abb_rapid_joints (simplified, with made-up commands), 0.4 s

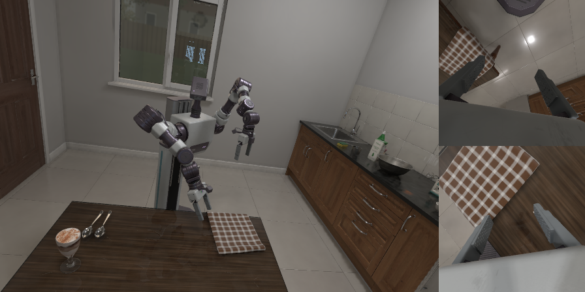R joints -34 129 12 120 -26 -2 125, 524 -341 99, 47 16 -87, 32 -95 0, 84. L joints 156 0 -138 102 -29 57 -166, 445 22 286, 0 0 -100, 0 100 0, 104. Torso joints 579. Camera 1066 -1094 832, -54 75 -38, 76 63 18
T_ROB_R: MoveAbsJ [-33.5,129.4,11.7,119.8,-25.5,-2.3,125.4], v10, fine, tool0;
T_ROB_R: g_MoveTo 83.6;
T_ROB_L: MoveAbsJ [156.5,0.0,-138.1,101.6,-29.3,56.9,-165.8], v10, fine, tool0;
T_ROB_L: g_MoveTo 104.0;
Set_torso [579.4];

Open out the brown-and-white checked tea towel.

T_ROB_R: MoveAbsJ [-48.0,136.2,20.7,116.3,-20.0,-5.3,123.2], v200, fine, tool0;
T_ROB_L: MoveAbsJ [156.4,-0.1,-138.0,101.6,-29.3,56.9,-165.7], v10, fine, tool0;
